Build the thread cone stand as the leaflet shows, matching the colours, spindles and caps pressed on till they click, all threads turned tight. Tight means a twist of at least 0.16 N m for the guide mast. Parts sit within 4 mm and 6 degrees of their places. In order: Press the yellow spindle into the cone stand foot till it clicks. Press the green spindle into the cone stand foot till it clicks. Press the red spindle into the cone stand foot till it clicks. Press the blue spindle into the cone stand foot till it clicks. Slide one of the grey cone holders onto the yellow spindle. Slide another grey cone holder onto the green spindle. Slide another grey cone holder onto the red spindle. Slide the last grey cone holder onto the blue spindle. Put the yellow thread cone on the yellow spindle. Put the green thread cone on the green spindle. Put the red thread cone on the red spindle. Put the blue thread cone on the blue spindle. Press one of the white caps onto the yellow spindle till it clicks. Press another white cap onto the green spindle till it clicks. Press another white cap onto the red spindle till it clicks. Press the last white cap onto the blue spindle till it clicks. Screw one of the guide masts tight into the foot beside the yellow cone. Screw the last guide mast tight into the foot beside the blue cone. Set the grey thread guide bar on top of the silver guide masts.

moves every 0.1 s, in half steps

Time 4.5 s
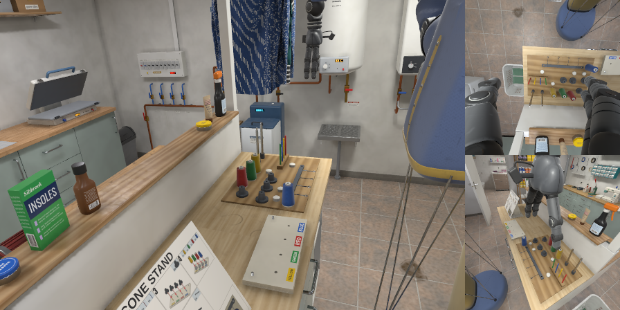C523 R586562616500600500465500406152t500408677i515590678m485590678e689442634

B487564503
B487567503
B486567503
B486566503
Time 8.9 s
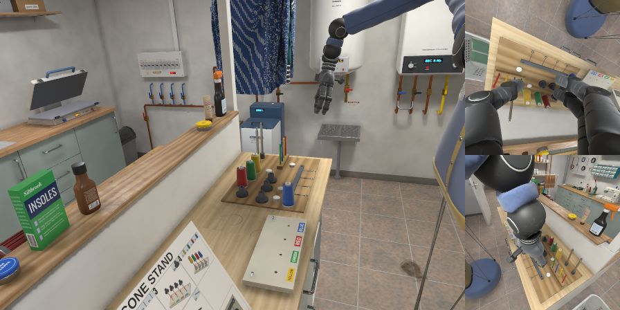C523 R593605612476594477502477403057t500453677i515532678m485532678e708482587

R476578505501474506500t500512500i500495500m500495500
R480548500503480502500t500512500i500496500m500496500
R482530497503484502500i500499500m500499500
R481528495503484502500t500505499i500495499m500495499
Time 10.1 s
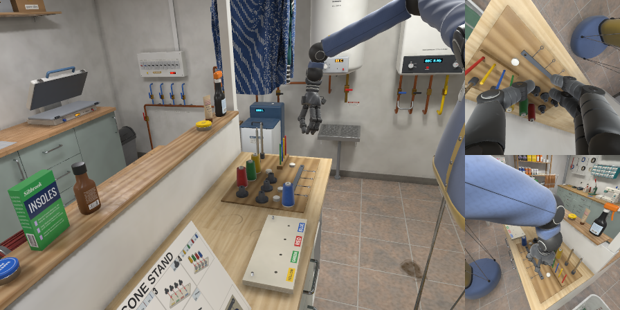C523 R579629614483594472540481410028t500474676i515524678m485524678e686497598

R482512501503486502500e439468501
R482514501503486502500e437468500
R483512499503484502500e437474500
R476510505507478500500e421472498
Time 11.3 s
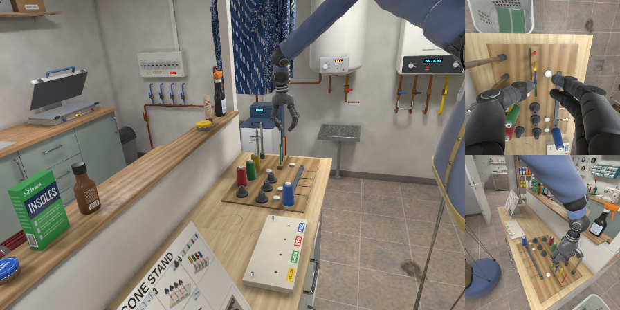C523 R556633639508600499592492462030t500473676i515526678m485526678e627477589

R500552533512486494500
R506546515
R505524504
R504506498503500502500
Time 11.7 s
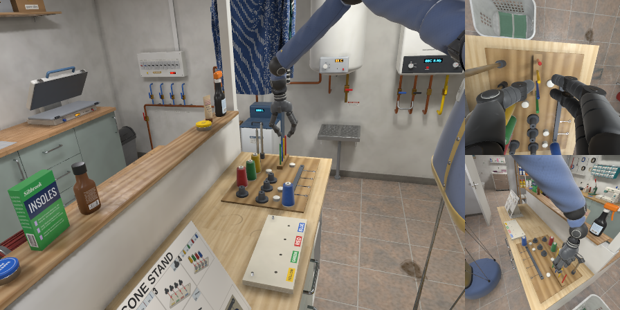C523 R556642642510599502593492465031t500473676i515526678m485526678e619483589

hold
hold
R501496496
hold
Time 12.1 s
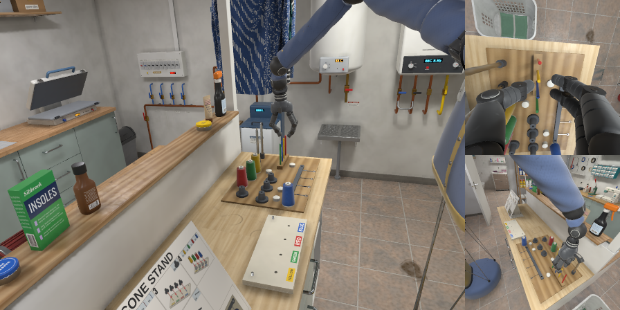C523 R556642642509600503594492466031t500473676i515526678m485526678e619483589

hold
R504494495
hold
hold
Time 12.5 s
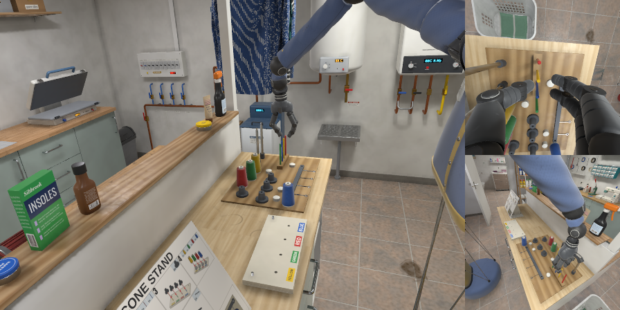C523 R556642642509600503594492465031t500473676i515526678m485526678e620482589

hold
hold
R501484496
R501470496
R501446496
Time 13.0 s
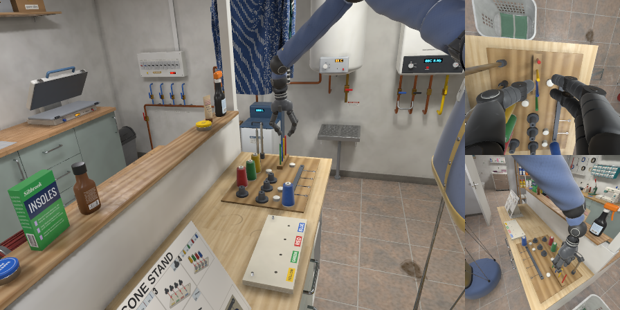C523 R556639642509600503594492465031t500473676i515526678m485526678e621480589

R501424496
R500404497
R501394498
R500398497
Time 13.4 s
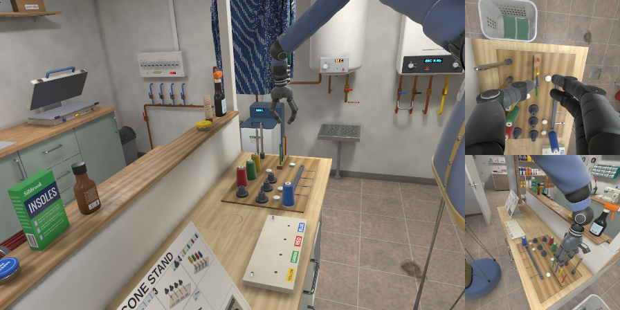C523 R556624642509600503594493465031t500473676i515526678m485526678e625469585

R501414496e505470486
R500440497
R501460498
R501480498
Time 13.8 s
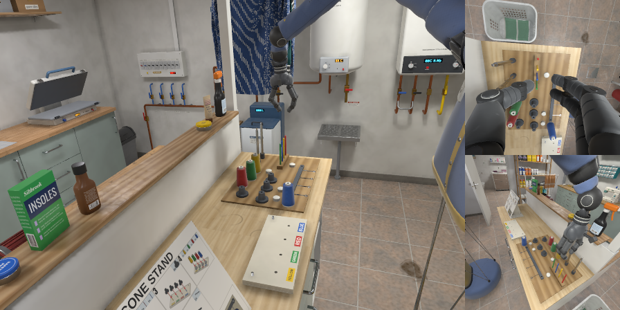C523 R556608642509600503594493465031t500473676i515526678m485526678e628462583

hold
hold
hold
hold
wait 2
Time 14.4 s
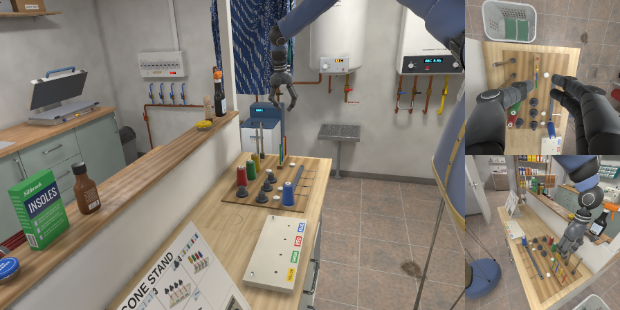C523 R556607642509600503594492465031t500473676i515526678m485526678e628462582

R501494496
hold
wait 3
R502496497
R504494498
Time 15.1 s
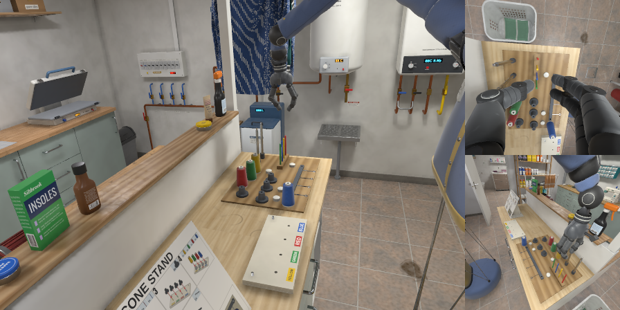C523 R556607642509600503594492465031t500473676i515526678m485526678e628462582

R504492498
R506492499499502502500
R504492501500502503500
R506490502500502503500
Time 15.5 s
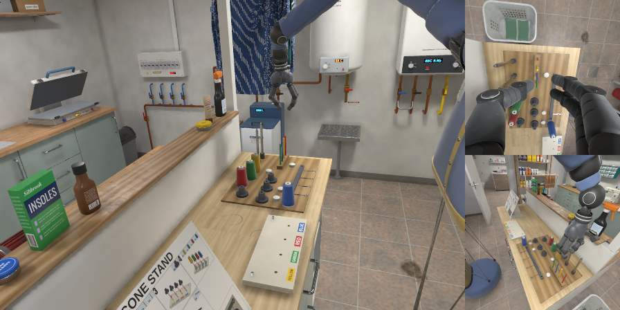C523 R556606642508600503593494465031t500473676i515526678m485526678e630461582

R508488503
R509488504500504503500
R509486504
R511486506500504503500
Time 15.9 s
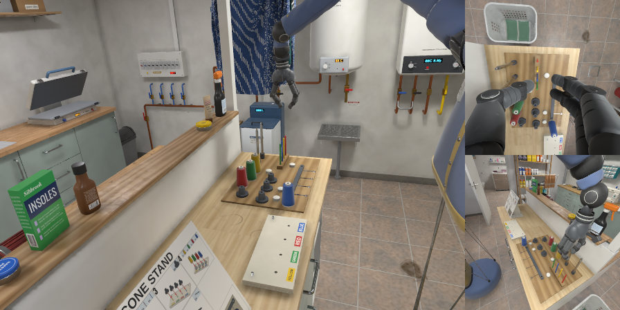C523 R558604644507600503593495463031t500473676i515526678m485526678e633461583

R510484507500504503500
R512484507500504503500e505504504
R512482507502504504500e506500502
R511482508501504506500
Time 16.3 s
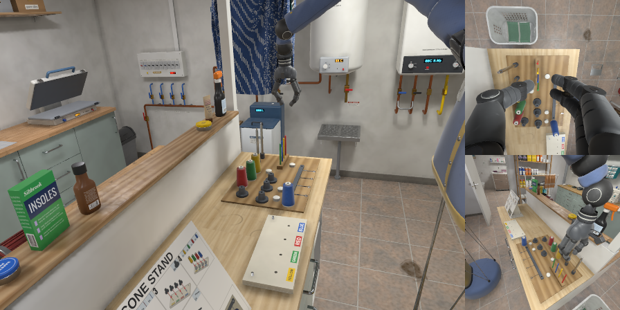C523 R560602646504600503592497460031t500473676i515526678m485526678e636459583

R516482509499504504500
R517480511499506504500
R516480512501506506500
R517480511501506506500
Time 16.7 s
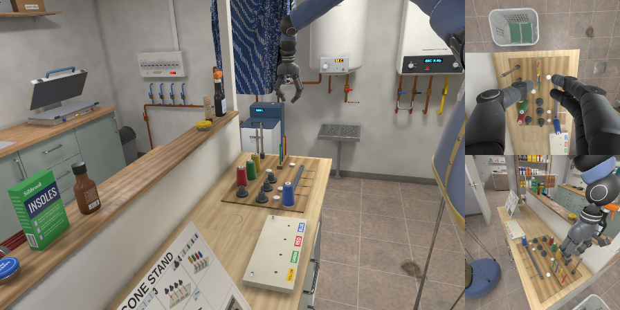C523 R563598649501600503590501457031t500473676i515526678m485526678e642459584

R517480511501506506500e513502502
R517478511501506506500
R517478511501506506500
R520480513500506507500
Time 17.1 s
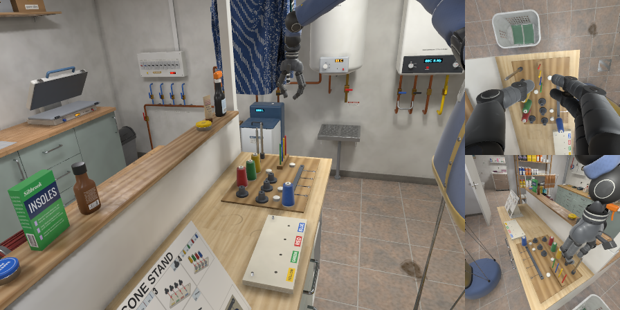C523 R566594652496600503588505452031t500473676i515526678m485526678e648458584

R523482513500506507500
R523480513500508507500
R520478510500508507500e521506506
R522480511498508506500e521508506
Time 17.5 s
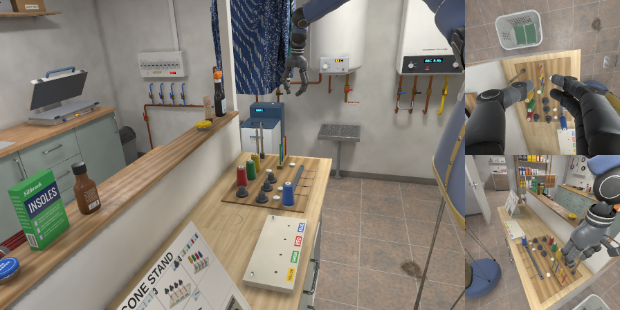C523 R570591655491600502585509448031t500473676i515526678m485526678e657458585

R520480510500508507500e525510507
R522482511498508509500e530514507
R523484510498506509500e531514509
R523484510498508509500e531516509
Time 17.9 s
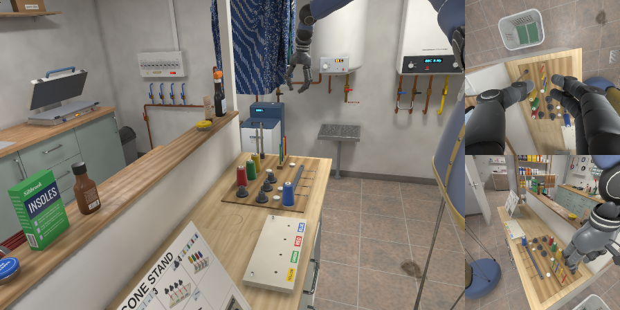C523 R575588659485599502581513443031t500473676i515526678m485526678e665458585

R523486510498508509500e531516509
R523486510497508510500e534520508
R522486507497508510500
R521488506497508510500
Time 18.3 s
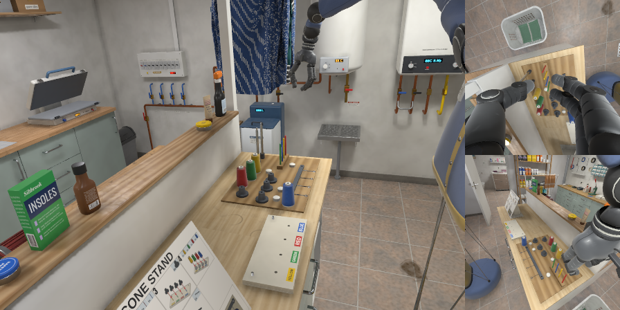C523 R579586661479598501577517438031t500473676i515526678m485526678e674460585

R521488506497508510500
R518490506497508510500
R518492506496508509500e527522508
R518494503496508509500
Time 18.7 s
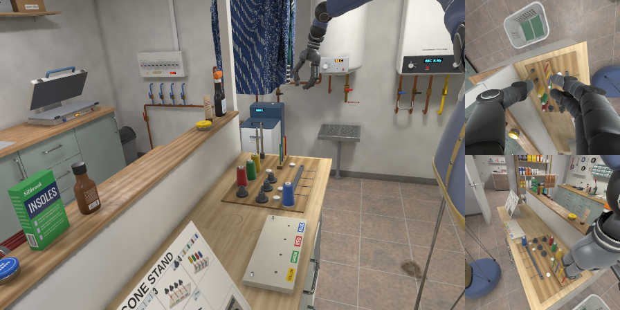C523 R582585663471596500572521433031t500473676i515526678m485526678e683464586

R516494502497508510500
R514496501496508512500
R513498500494508511500
R510498500494506511500
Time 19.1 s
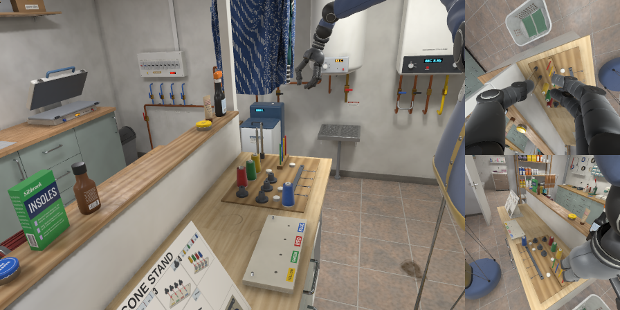C523 R585584664463593498565524428031t500473676i515526678m485526678e692468587

R508500499493506512500
R505500496495506514500
R504500495495506514500
R500502493493506512500
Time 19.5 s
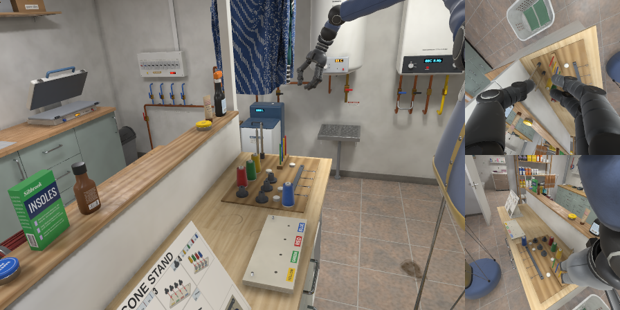C523 R586585664454589496559527424031t500473676i515526678m485526678e700475587

R499504492493506512500
R496504492493506512500
R492502491493504512500
R490504490493504512500
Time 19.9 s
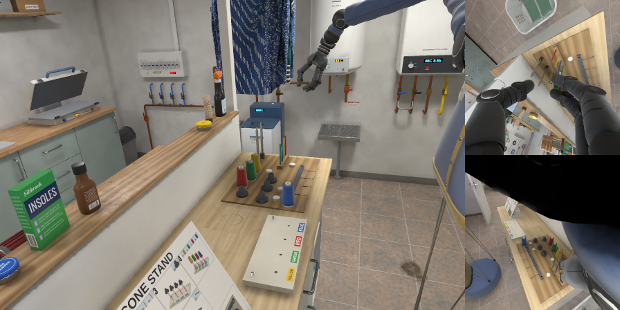C523 R585586663448585493555528421031t500473676i515526678m485526678e706482588

R487504488493504512500
R484504485492504514500e516556512
R479504484492504514500e512560514
R476504485492504514500e510558513
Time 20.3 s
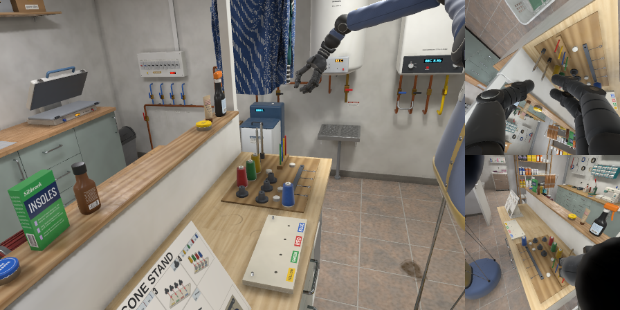C523 R580588661439578490549528417031t500473676i515526678m485526678e711491589

R475504483493502512500e506554512
R472502481493500512500e503556512
R470502480493500512500e502552511
R470504480492502511500e499554512
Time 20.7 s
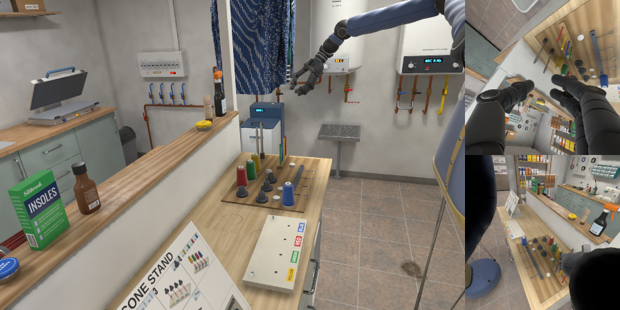C523 R574589658432572487546527415031t500473676i515526678m485526678e713500591

R471508478492500511500e496554512
R471510478493500510500e493552512
R473512477495498506500e493552512
R475514476496498505500e489550512
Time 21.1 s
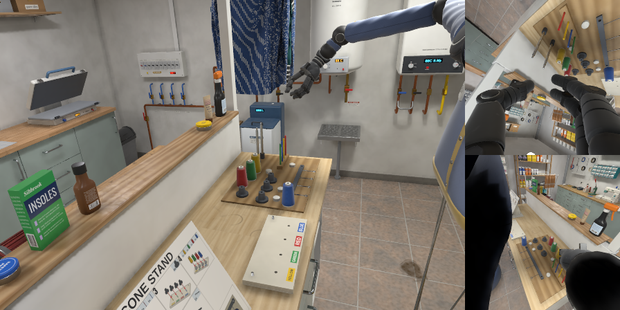C523 R567592654428567483545526414031t500473676i515526678m485526678e713509592

R478520473496496505500e484548511
R479522474498496503500e487544510
R481526473497496500500e482546511
R483528472498494499500e479542511
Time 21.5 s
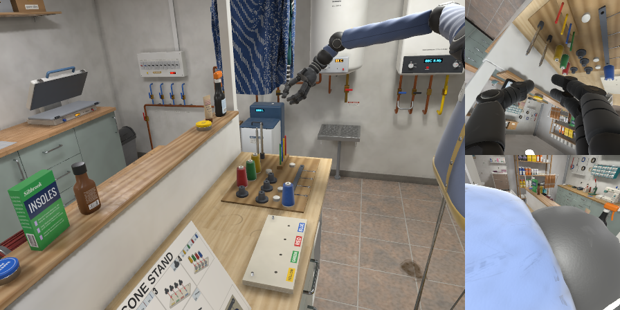C523 R563598649428566479547524415031t500473676i515526678m485526678e711516594

R483528472500494497500e474540511
R483528472502494497500e477538510
R483528469502492497500e476538512
R481528465500492497500
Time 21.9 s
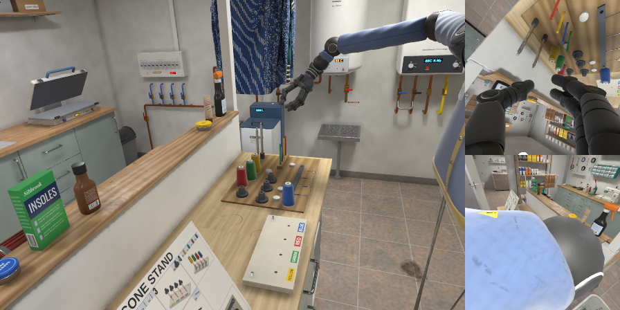C523 R559605643430568476552524418031t500473676i515526678m485526678e708523596

R480526467501492496500
R480524467501490496500
R478520466502490497500
R478518466502490497500
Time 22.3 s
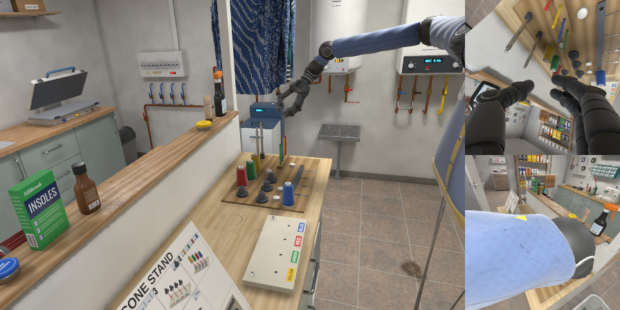C523 R554611637434570472558523422031t500473676i515526678m485526678e703527597

R477516465504490495500
R477514467504490495500
R475512466504488495500e463522509
R475510466504488495500e462514511
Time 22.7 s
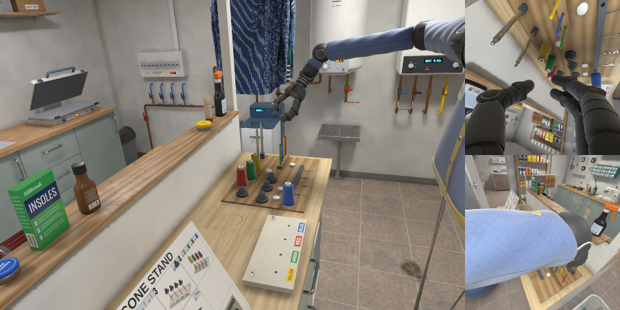C523 R550614632438572469563523426031t500473676i515526678m485526678e698531599

R472506464505488496500e460512510
R469508459506486495500e454512511
R469506461506486495500e453508512
R477504467504488495500e458506509
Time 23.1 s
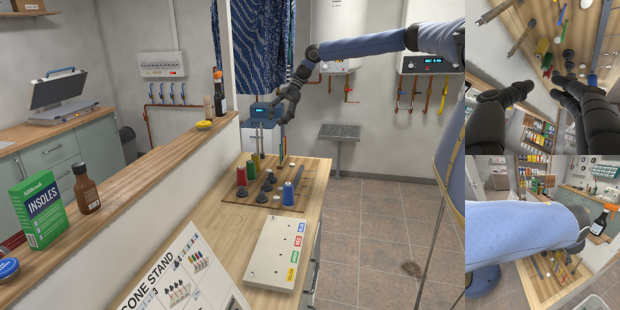C523 R544617624443575466571524433031t500473676i515526678m485526678e691533600

R480500470505488496500e462504507
R482498471506488495500e460502510
R479496471506488495500e458504506
R479492474506488495500e458500506
